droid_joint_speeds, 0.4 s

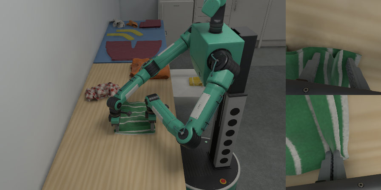R joints 58 -11 -71 39 52 -80 55, 662 107 794, -1 2 -100, 13 99 2, 2. L joints 41 34 -74 112 -132 90 -116, 435 115 804, 0 -1 -100, 12 99 -1, 50. Torso joints 716. Base. Camera 589 1340 1896, -7 -82 -57, -99 10 -3

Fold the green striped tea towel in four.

[0.00, 0.00, 0.00, 0.00, 0.00, 0.00, 0.00, 0.99, -0.02, 0.08, 0.04, 0.01, 0.05, -0.11, -0.07, 0.52, 0.000, 0.000, 0.000, 0.000]
